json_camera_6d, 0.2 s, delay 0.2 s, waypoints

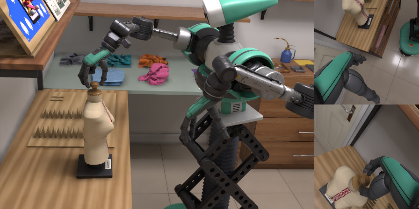R -232 -79 1452, -7 91 41, -89 13 -44, 38, tips 15 20 124, 24 73 126, 6 73 125, -10 40 65, -21 39 58. L 148 92 1150, 25 94 23, 82 -8 -57, 96, tips 15 12 123, 21 -106 124, 4 -106 125, -13 -107 122, -28 -104 102. Base. Camera 910, 6 -91 -41
{"right": {"position": [-0.232, -0.079, 1.452], "rotation": [0.459, 0.389, -0.799, -0.886, 0.134, -0.444], "gripper": 0.038, "thumb": [0.015, 0.020, 0.124], "index": [0.024, 0.073, 0.126], "middle": [0.006, 0.073, 0.125], "ring": [-0.010, 0.040, 0.065], "little": [-0.021, 0.039, 0.058]}, "left": {"position": [0.148, 0.092, 1.150], "rotation": [0.513, -0.330, 0.793, 0.821, -0.082, -0.565], "gripper": 0.096, "thumb": [0.015, 0.012, 0.123], "index": [0.021, -0.106, 0.124], "middle": [0.004, -0.106, 0.125], "ring": [-0.013, -0.107, 0.122], "little": [-0.028, -0.104, 0.102]}, "base": [0.000, 0.000, 0.000]}

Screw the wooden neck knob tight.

{"right": {"position": [-0.233, -0.078, 1.453], "rotation": [0.958, 0.174, -0.229, -0.279, 0.372, -0.885], "gripper": 0.037, "thumb": [0.015, 0.021, 0.124], "index": [0.024, 0.073, 0.126], "middle": [0.006, 0.072, 0.125], "ring": [-0.010, 0.040, 0.066], "little": [-0.022, 0.039, 0.059]}, "left": {"position": [0.148, 0.093, 1.150], "rotation": [0.509, -0.331, 0.795, 0.823, -0.085, -0.562], "gripper": 0.096, "thumb": [0.015, 0.012, 0.123], "index": [0.021, -0.106, 0.124], "middle": [0.004, -0.106, 0.125], "ring": [-0.013, -0.107, 0.122], "little": [-0.028, -0.104, 0.102]}, "base": [0.000, 0.000, 0.000]}
